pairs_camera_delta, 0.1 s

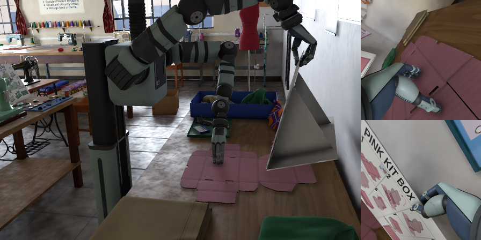R 371 -177 1117, -13 94 32, 97 19 -17, 0, tips 13 32 104, 17 42 105, 4 41 105, -10 39 102. L 143 146 1423, 4 96 26, 15 -26 95, 81, tips 13 10 103, 18 -89 104, 3 -88 105, -11 -90 102. Base. Camera 577, -4 -95 -29

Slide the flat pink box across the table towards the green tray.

R: position x=+0 y=-1 z=+0 thumb thumb_x=+3 thumb_y=+31 thumb_z=-17 index index_x=-1 index_y=-18 index_z=-9 middle middle_x=+0 middle_y=-6 middle_z=-3 ring ring_x=+0 ring_y=-2 ring_z=-1 | L: position x=-33 y=+4 z=+16 rotation rx=+1.2 ry=+0.1 rz=+0.7 grip=-10 thumb thumb_x=+4 thumb_y=-6 thumb_z=+1 middle middle_x=+3 middle_y=+7 middle_z=+2 ring ring_x=+0 ring_y=+0 ring_z=+0 | base forward=+0 left=+0 turn_left=+0.0
